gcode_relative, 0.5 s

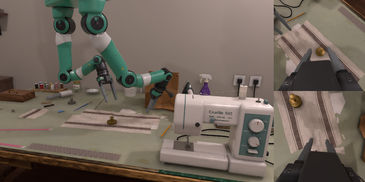R 350 -182 83, -15 34 -93, 92 40 0, 44. L 153 -61 156, 4 -50 -87, -100 -7 0, 55. Base. Camera -428 -1109 530, 57 78 -26, 81 -59 1

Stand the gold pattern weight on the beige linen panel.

M2
